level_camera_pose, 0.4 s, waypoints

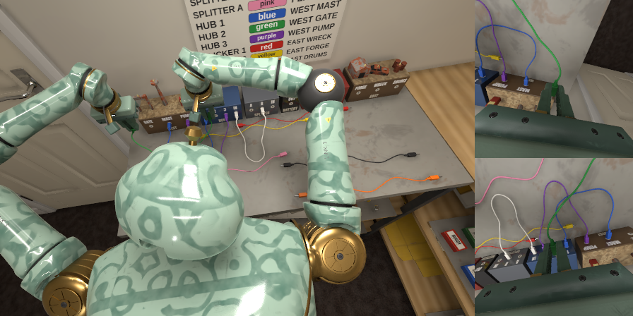R -140 543 481, -2 98 17, -99 0 -12, 11. L -386 542 454, -2 99 17, -99 0 -13, 11. Base. Camera 692, -8 86 51, 100 9 0
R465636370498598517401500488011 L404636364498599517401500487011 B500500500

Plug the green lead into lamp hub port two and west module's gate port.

R466651377498598517401500488000 L405651370498599517401500487000
